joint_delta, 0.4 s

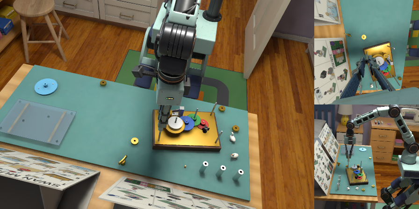R joints -10 29 -9 90 5 61 78, 560 34 172, 1 0 -100, -98 -21 -1, 14. Torso joints 278. Base. Camera 980 57 772, -61 -7 -79, -22 97 9

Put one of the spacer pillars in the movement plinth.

R501526502525506450496486 B500500500
